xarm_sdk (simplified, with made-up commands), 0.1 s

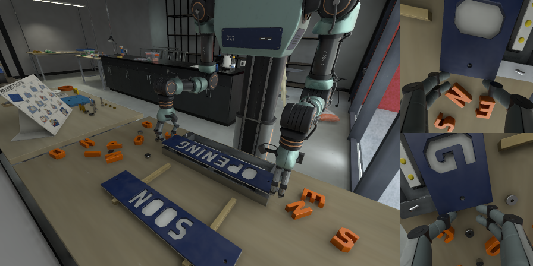R 316 -257 67, 0 -2 -100, 98 -20 0, 35, tips 0 -26 145, 12 26 147, -12 25 146. L 317 251 66, 0 1 -100, -99 -14 0, 59, tips 0 39 145, 12 -37 147, -12 -37 147. Base. Camera 828 301 479, -72 -52 -46, -60 80 3
right.set_servo_cartesian([316.1, -257.4, 66.7, 179.8, 0.9, 78.4])
right.set_gripper_position(233)
right.move_thumb(0.0, -26.3, 145.3)
right.move_index(11.5, 25.5, 146.5)
right.move_middle(-11.5, 25.2, 146.3)
left.set_servo_cartesian([317.0, 251.2, 66.3, -179.9, 0.8, -82.2])
left.set_gripper_position(395)
left.move_thumb(0.0, 38.6, 144.9)
left.move_index(11.5, -37.3, 146.9)
left.move_middle(-11.5, -37.0, 146.8)
base.move(0.0, 0.0, 0.0)

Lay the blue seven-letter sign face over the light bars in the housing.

right.set_servo_cartesian([316.6, -252.1, 67.7, 179.8, 0.2, 78.0])
right.set_gripper_position(256)
right.move_thumb(0.0, -30.0, 146.5)
right.move_index(11.5, 25.2, 146.1)
right.move_middle(-11.5, 25.1, 146.4)
left.set_servo_cartesian([317.2, 245.9, 66.3, -179.9, 0.0, -82.1])
left.set_gripper_position(412)
left.move_thumb(0.0, 41.2, 144.8)
left.move_index(11.5, -36.3, 145.9)
left.move_middle(-11.5, -37.3, 146.8)
base.move(0.0, -0.1, 0.0)
